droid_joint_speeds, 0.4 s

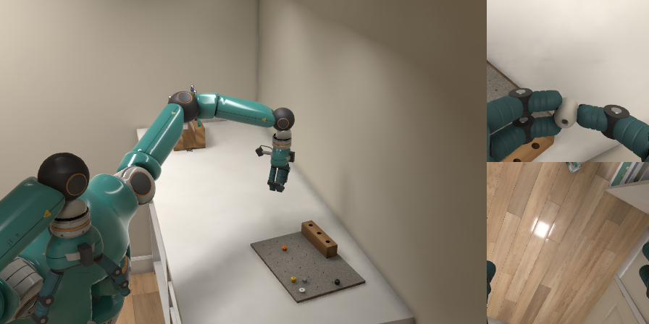R joints 170 100 -91 121 140 -116 4, 278 -284 1166, -1 0 -100, 47 88 0, 126, tips 0 -75 146, 12 74 147, -12 74 147. L joints 63 119 -57 80 -61 79 67, 378 644 928, 0 -1 -100, 11 99 -1, 10, tips 0 15 129, 12 -13 131, -12 -12 130. Torso joints 392. Base. Camera 752 -899 1772, -28 86 -43, 95 31 0

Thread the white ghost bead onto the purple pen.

[0.00, 0.00, 0.00, 0.00, 0.00, 0.00, 0.00, 0.00, 0.000, 0.000, 0.000, 0.000, 0.000, 0.000, 0.000, 0.000, 0.000, -0.01, 0.05, -0.05, 0.00, 0.05, -0.02, -0.07, 1.00, 0.000, 0.000, 0.000, 0.000, 0.000, 0.000, 0.000, 0.000, 0.000, 0.000, 0.000, 0.000, 0.000]
